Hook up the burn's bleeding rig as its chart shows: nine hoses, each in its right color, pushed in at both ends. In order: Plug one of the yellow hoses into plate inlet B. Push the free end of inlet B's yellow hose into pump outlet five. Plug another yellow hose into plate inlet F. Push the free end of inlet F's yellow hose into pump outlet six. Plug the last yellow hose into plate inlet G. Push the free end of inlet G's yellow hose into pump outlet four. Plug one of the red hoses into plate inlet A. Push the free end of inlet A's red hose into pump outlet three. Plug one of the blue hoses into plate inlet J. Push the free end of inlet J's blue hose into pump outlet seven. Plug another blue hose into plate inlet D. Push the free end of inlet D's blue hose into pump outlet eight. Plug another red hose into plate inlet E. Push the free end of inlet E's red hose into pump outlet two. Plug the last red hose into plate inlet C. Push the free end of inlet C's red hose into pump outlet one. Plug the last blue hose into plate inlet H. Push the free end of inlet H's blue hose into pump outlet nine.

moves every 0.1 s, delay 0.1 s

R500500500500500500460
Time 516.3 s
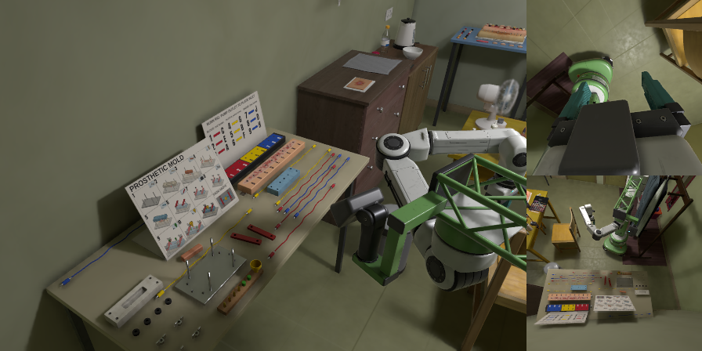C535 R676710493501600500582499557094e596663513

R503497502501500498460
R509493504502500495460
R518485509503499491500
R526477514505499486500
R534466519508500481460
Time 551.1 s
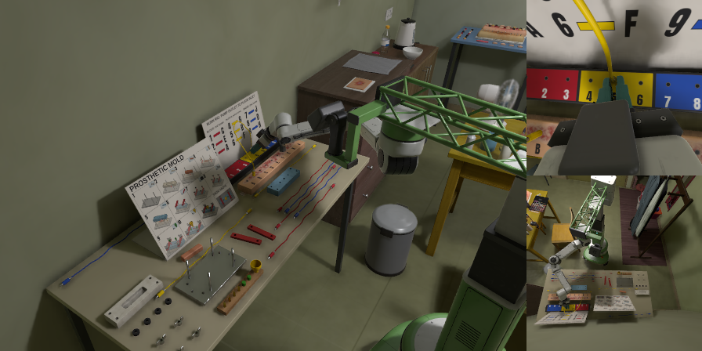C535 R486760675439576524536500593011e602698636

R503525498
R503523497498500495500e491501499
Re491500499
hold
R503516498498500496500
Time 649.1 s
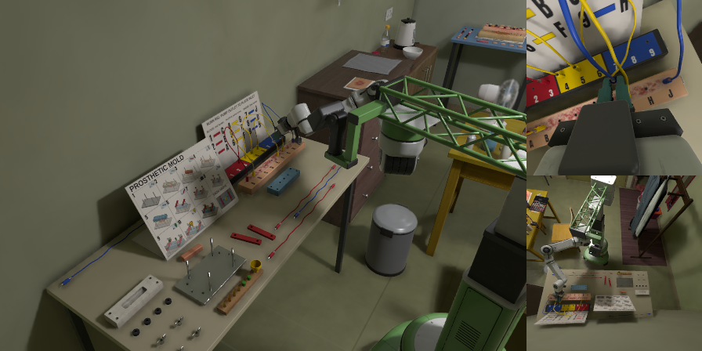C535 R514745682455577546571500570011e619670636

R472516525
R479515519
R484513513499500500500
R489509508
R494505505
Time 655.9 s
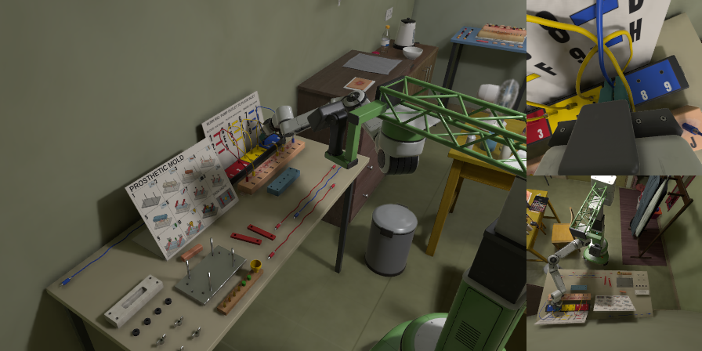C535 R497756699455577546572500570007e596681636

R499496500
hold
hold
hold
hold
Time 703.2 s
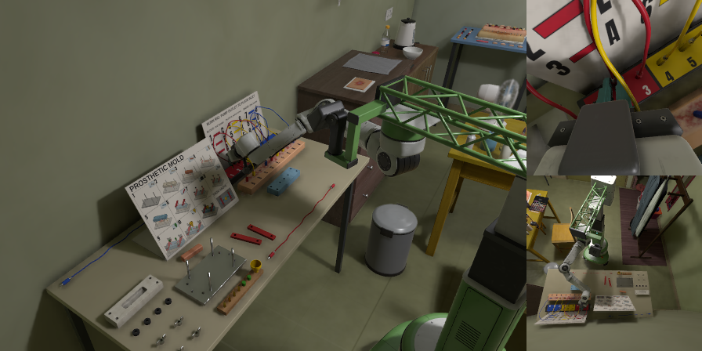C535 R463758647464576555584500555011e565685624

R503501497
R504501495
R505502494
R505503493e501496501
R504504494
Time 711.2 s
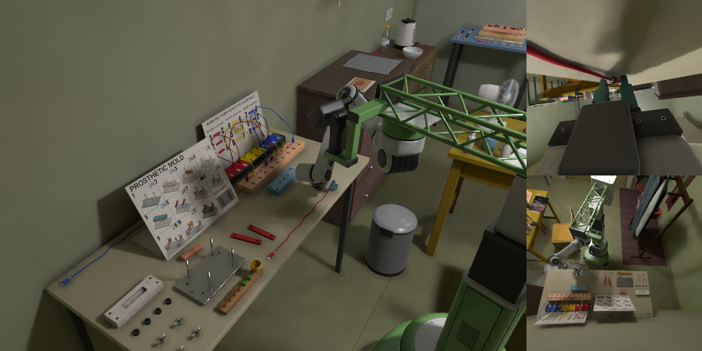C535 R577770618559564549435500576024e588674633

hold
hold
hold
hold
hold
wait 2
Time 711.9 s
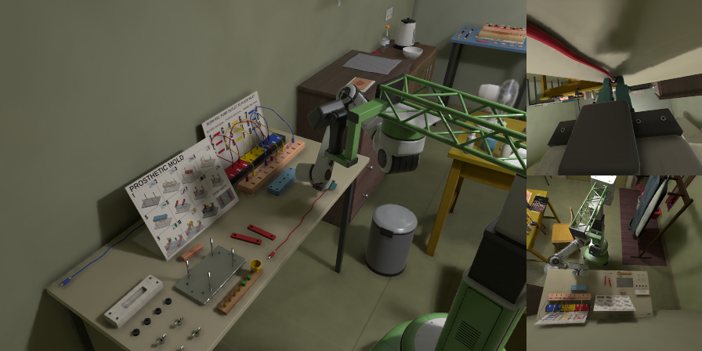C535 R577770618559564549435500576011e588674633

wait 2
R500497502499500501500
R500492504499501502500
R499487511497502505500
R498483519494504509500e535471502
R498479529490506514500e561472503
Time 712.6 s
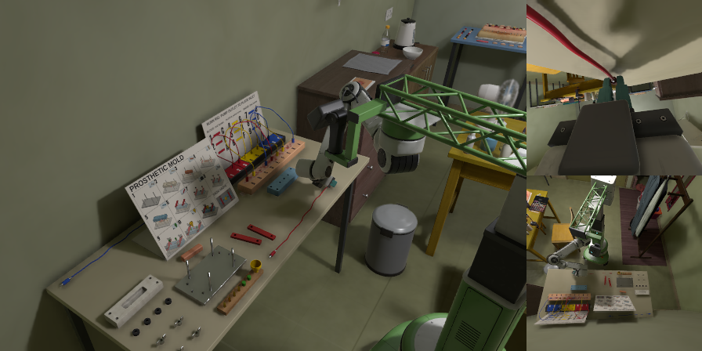C535 R577767620557567547436500577011e593669634

R496476537488507519500e586490503
R495477543486509523500e593503498
R492478545486511525500
R485481539488512526500
R475484528491514526500
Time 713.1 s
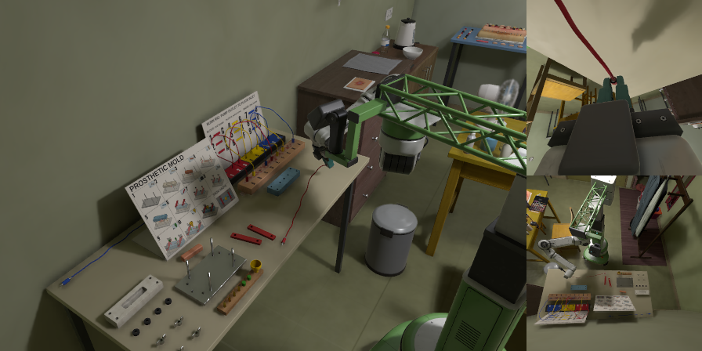C535 R574755640532592521450498587011e632663633

R464489515494517525500
R455493503497520525500e508520501
R448496493500522524500e501521503
R443497486501524524500e492527506
R440499482501524524500e488532507
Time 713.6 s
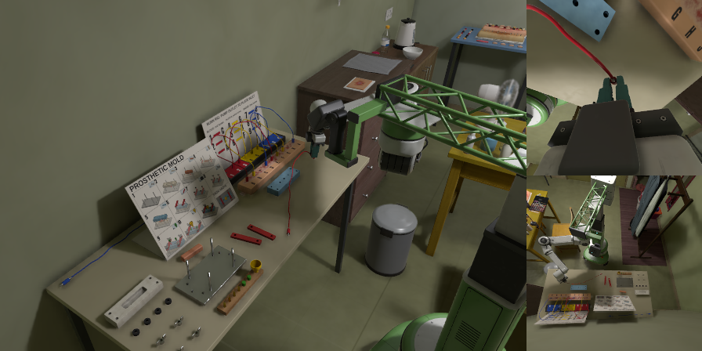C535 R556750647495600508480491598011e642672632

R440499482501524524500
R440500481501524523500
R442499483502524522500
R446503486502521520500
R450506490501517517500
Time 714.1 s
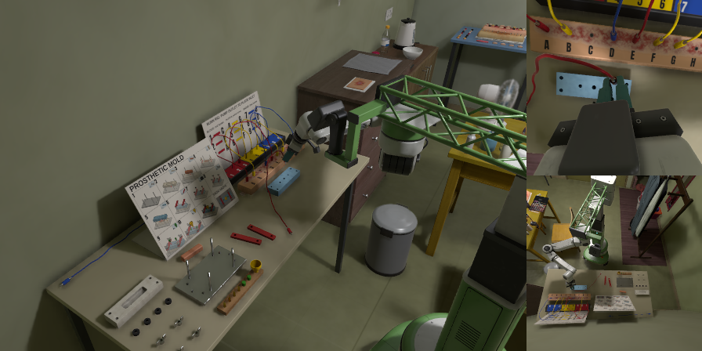C535 R521749638458588523534492594011e631693635

R457508496501513513500e465536496
R465509500501509509500e471524496
R474509504501505505500
R482509507
R489506506
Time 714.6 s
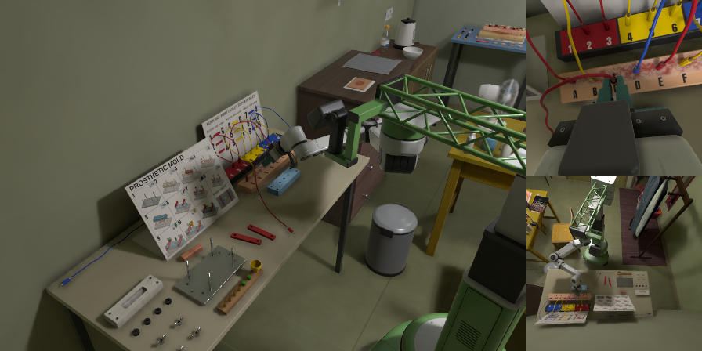C535 R501752636447577534554500584011e615710634

R494503504
R497501502
hold
hold
hold
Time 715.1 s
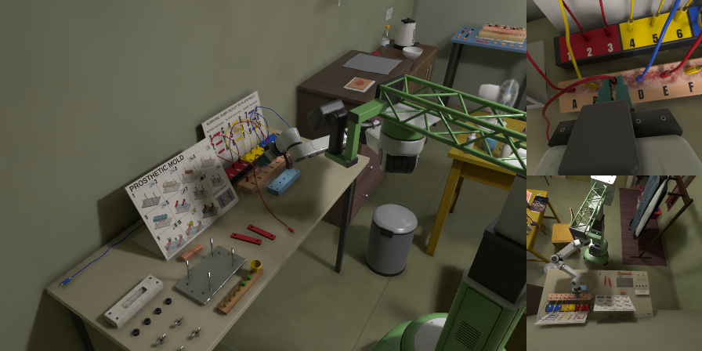C535 R496755639446577535555500584011e612712634

R500502499
R500505499
R500507499
R501507500501500501500
R501506500
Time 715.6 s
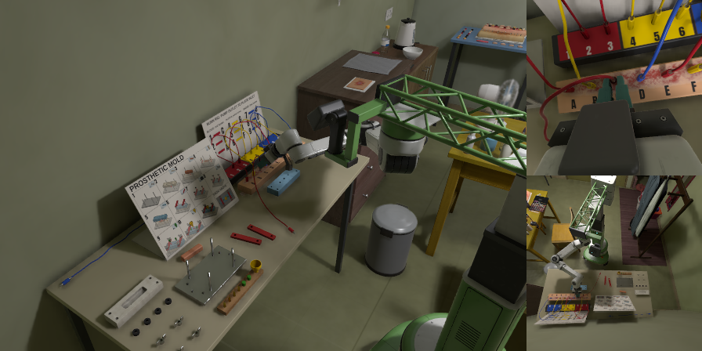C535 R496757638446577535555500584011e612713633

R500505500
hold
R500502499
R500502499499500499500
hold
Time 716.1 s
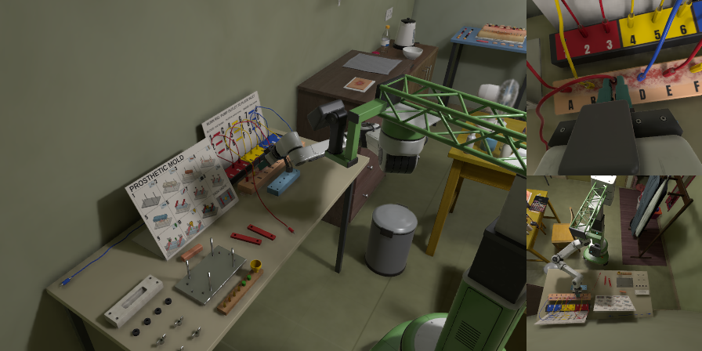C535 R496758638445576536555500584011e612715633

hold
R501508499499500499500
R502514499498500498500e498500500
R502517499497500496500e497500500
R502520498496500495500e495502499
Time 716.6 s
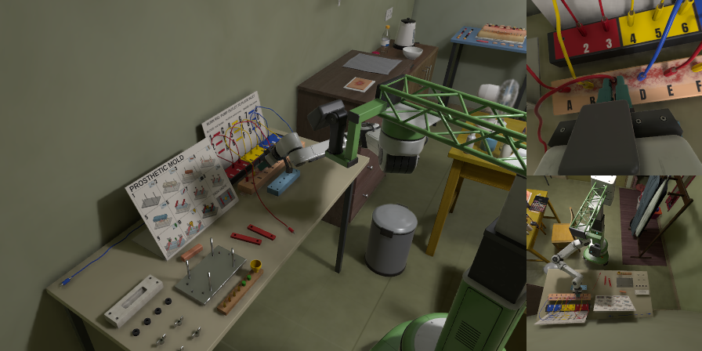C535 R496760639446576536555500584011e612715633

R502523498e496503499
R502521498e496506498
R503521498e496505498
R503520498
R502515499497500496500
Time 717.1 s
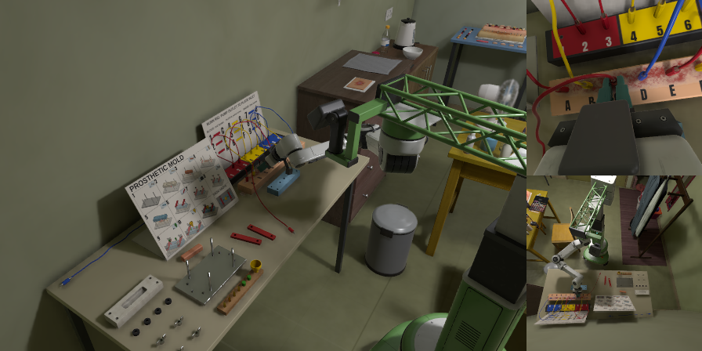C535 R496761639445576536555500584012e612716632

R502509499498500497500
R501502499499500498500
R501497500500500499500
R501496500
hold
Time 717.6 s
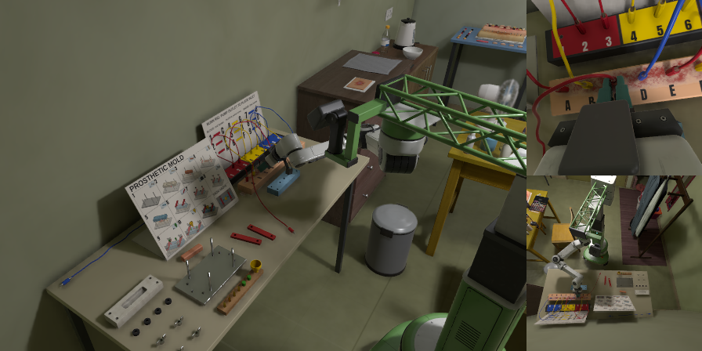C535 R496761639446576535555500584011e612716632

hold
R501497500500500500515
hold
R504495498
R508492494
R514486487499501498500e507492503
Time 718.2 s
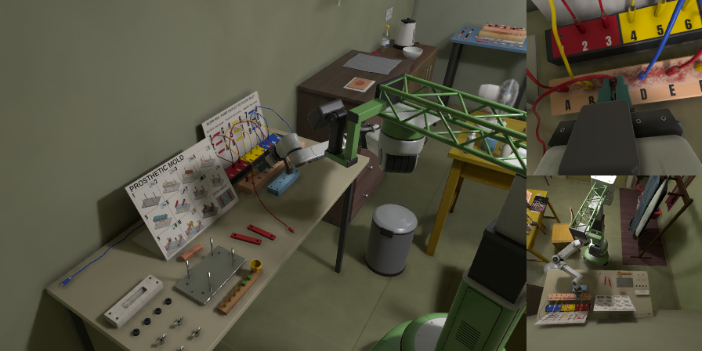C535 R497761638446576535555500584014e613716632

R518484479497502496500e504485505
R519482469494504493500e496481506
R520479458490506489500e485477506
R518478447486508484500e470474505
R516478440483510480500e458473503
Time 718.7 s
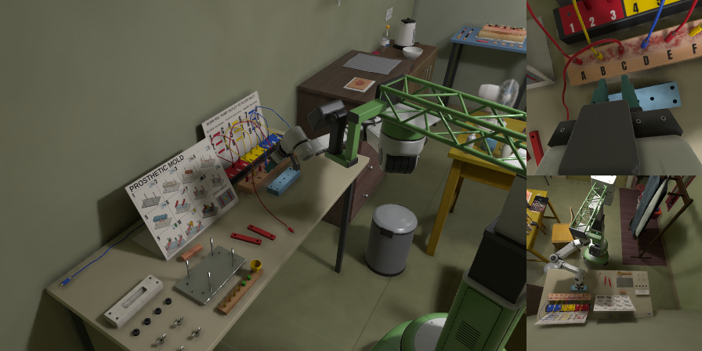C535 R507751622459586529561502579026e612708635

R514483437480510477500e453479499
R513489437478510476500e452487494
R511497439476509476500e459487493
R510506442475508477500e467489493
R509514446473507478500e473505491
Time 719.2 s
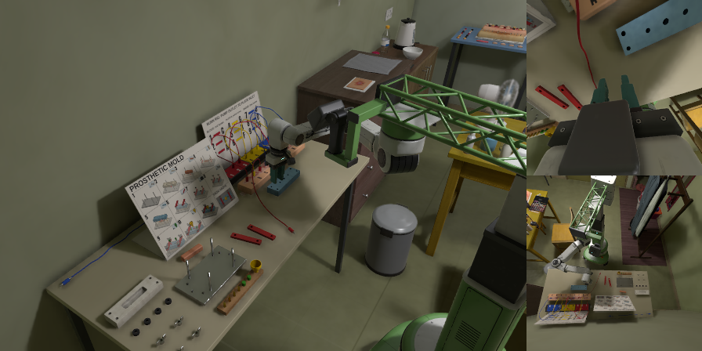C535 R514745592497600501573502568026e590698634

R509520449472506478500
R508523452472506479500
R508523455474505480500
R506520463478504483500
R505516471483504487500
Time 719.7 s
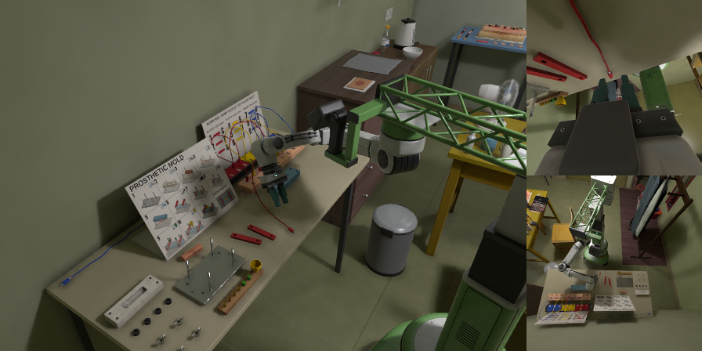C535 R519756564534579449582501557026e579710627

R504511479488503491500
R502507487492502494500
R501504494496501497500
hold
hold
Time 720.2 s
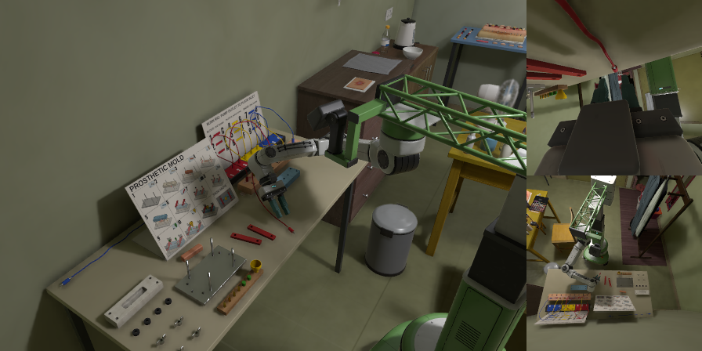C535 R520761556542564435584500554026e577720623

hold
R502502496500500500496
R506505491500499500500
R510509485
R513513481500498500500
R512515483
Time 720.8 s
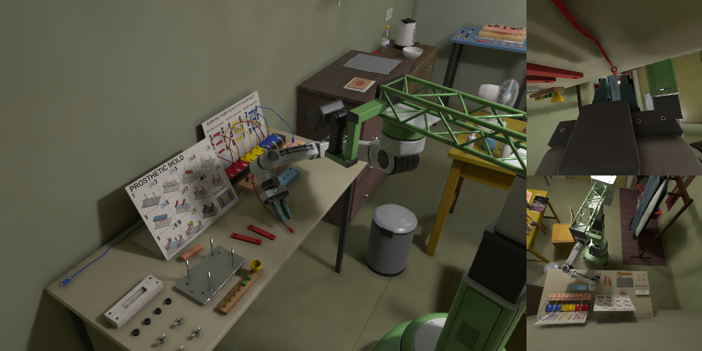C535 R523764551542564436583500555022e577722622

R508514488e503507498
R504511494e502504499
R502507497
R501503499
hold
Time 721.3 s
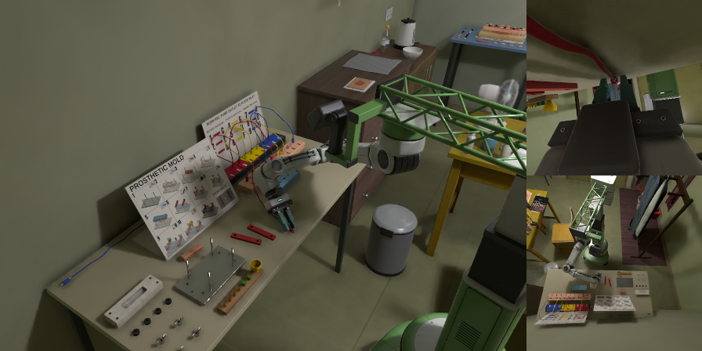C535 R526769546543564436583500556022e579726621

R500501500500500500478
hold
hold
hold
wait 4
R500497500501500501500
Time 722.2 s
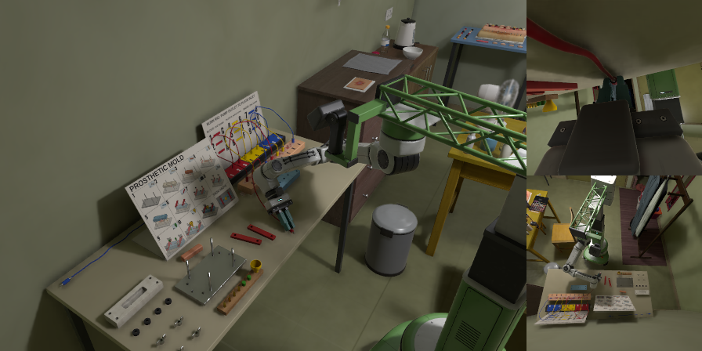C535 R526769546543564436583500556011e579726621

R499493501502500502500
R496487503506500504500
R492483506510500507500
R488478509515499511500
R486476511519499514500
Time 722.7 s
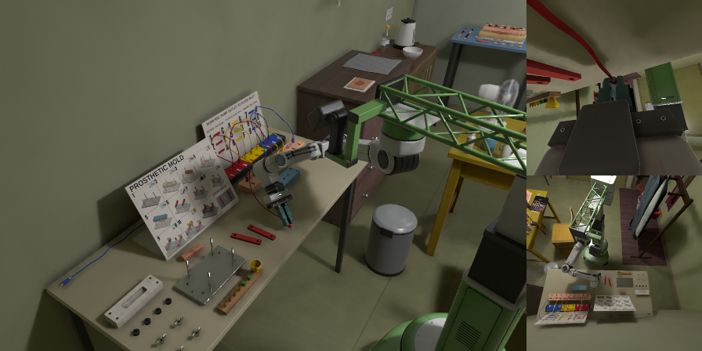C535 R524764548537574445583500556011e577721623

R483476513524499517500
R481477514526499519500
R481478514527500520500e484457501
R482479514528500520500
R482480514528499520500
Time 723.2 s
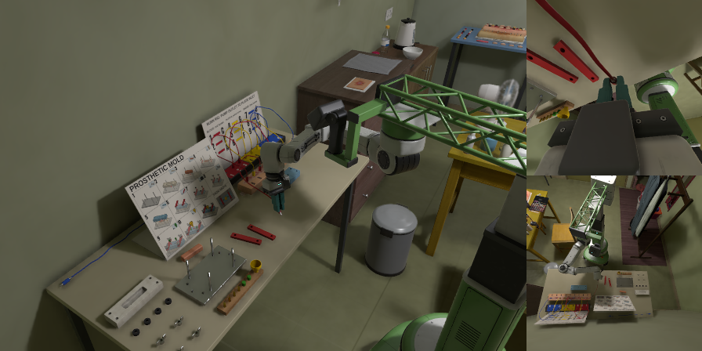C535 R514751556508599487582501558011e570700626

R481480514527499519500
R482481519525498518500
R482483527523496518500e496474498
R482485536520494516500e507479504
R482487543517493514500e517485509
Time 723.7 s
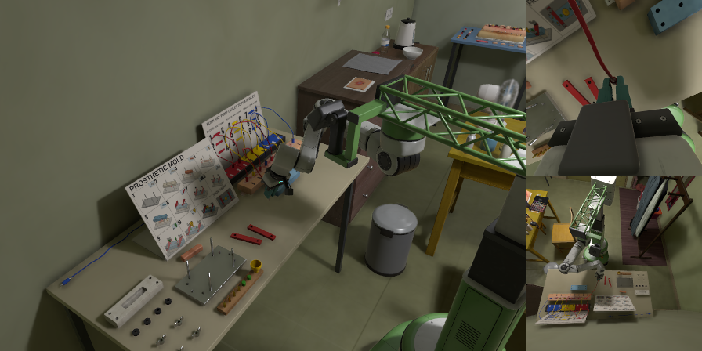C535 R504742567473591532578501562011e563683623

R482490552513491511500e533489519
R483494559510489508500e543493521
R483497561507488506500e548497521
R481501559504488504500e544500517
R477506555502489502500e534503512
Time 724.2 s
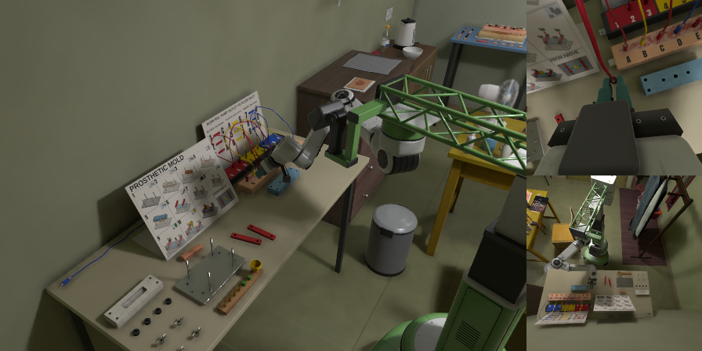C535 R496738594454578542567500574011e580678631

R472509550501491501500e520506507
R467511543500494501500e504509502
R462513537499496501500e489509497
R460515531
R460516527
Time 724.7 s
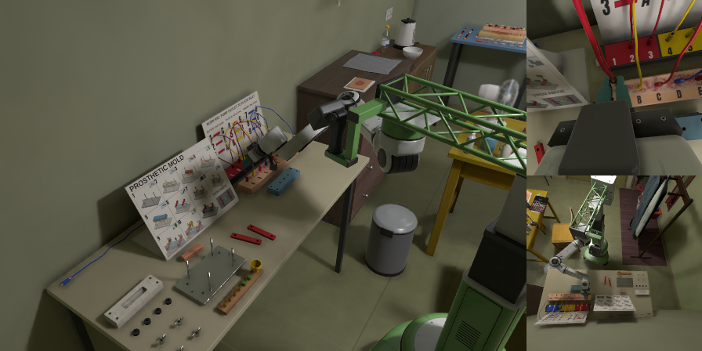C535 R477744621446576536555500584011e587681634

R463517522500500500500e473515491
R468517518e474510490
R476515513e479511493
R483513509
R489510506
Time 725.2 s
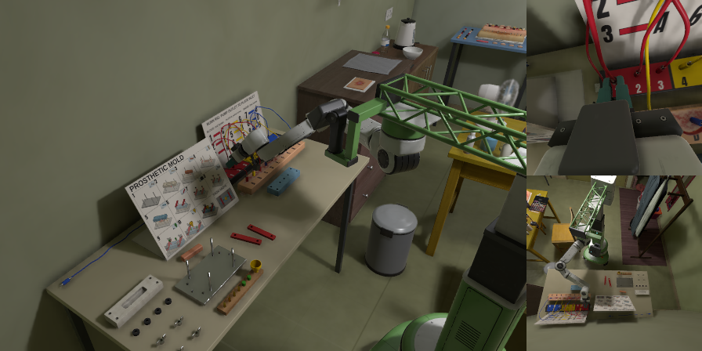C535 R462751632446576536555499584011e575687629

R493506503
R497502501
hold
hold
hold
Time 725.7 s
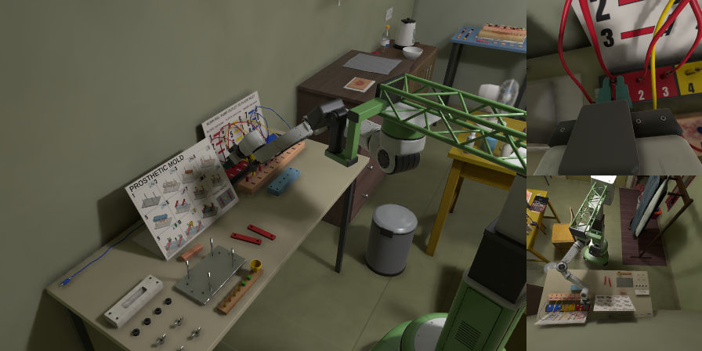C535 R458755634446576536555500584011e572690628

hold
R500499499
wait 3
R500503500
R500506500
R500508500
R501508500
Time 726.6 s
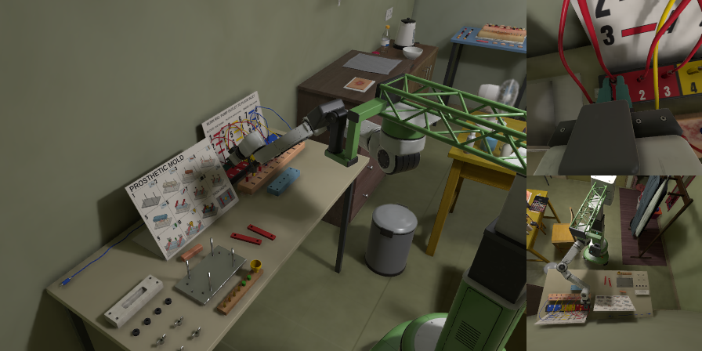C535 R458756634446576536555500584011e572691628

R501508500
R501506500
hold
hold
R500502500499500499500
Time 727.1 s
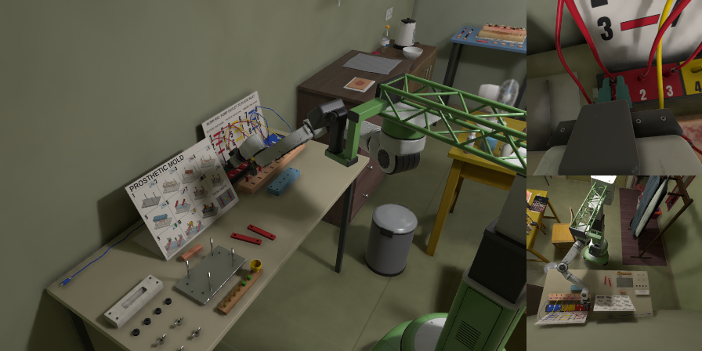C535 R459759634445576536555500584011e572693628

hold
hold
R501508499499500499500e496500499
R502515499499500498500
R503518499498500497500
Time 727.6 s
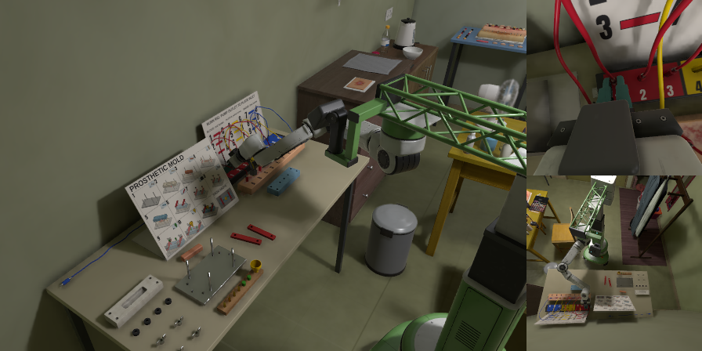C535 R459760634446576535555500584011e572693628

R503521498497501496500
R503524498
R503522498
hold
R503521498
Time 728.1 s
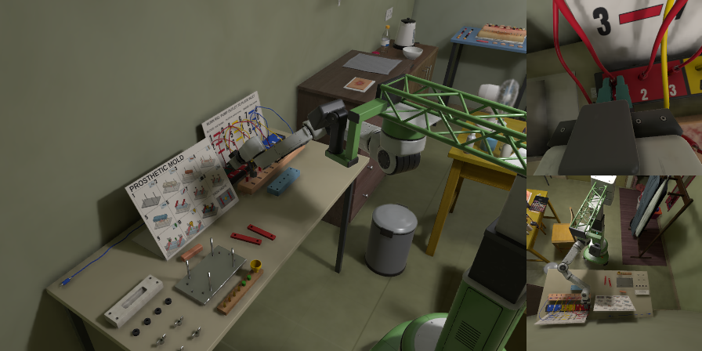C535 R459762634446576536556500583012e572695627

R503515499498499496500
R502509499498499497500
R501502499499500498500
R500497499500500499500e499494500
R499496499e497493499
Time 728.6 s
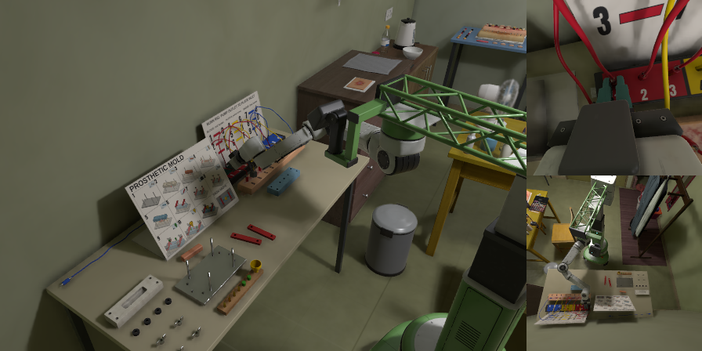C535 R459762634446576536555500583011e572695627

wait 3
R500497500500500501515
R500497499
R503495498
R507491495
R514483490
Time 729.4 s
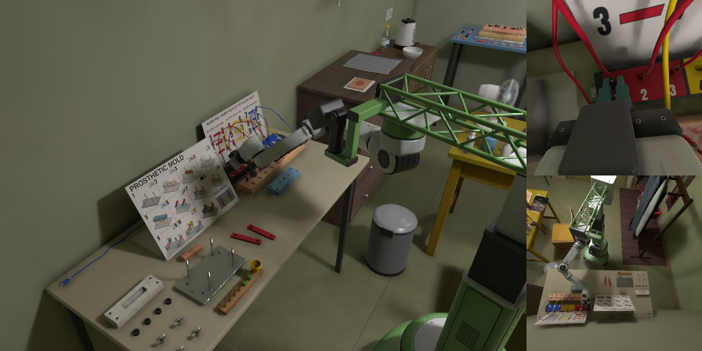C535 R459762634447577536555500583012e571694627

R521474485
R529462478
R533464480
R534465479500500500500e526470510
R538463477e527466508
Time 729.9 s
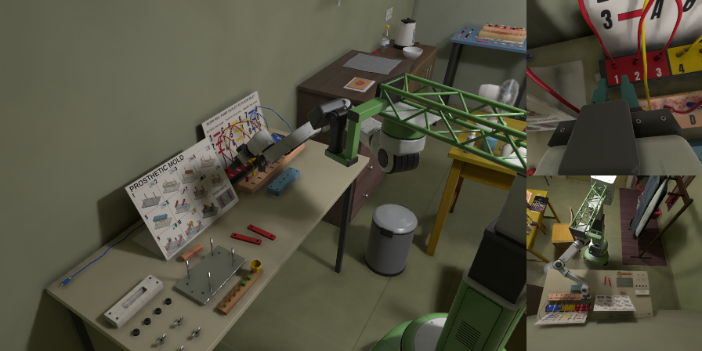C535 R469748626446576536555500583026e581686632

R542467476e528470506
R545472478e532476506
R548479483499502499500e534481505
R549486490498505498500e533483503
R549492499498507497500e534485502
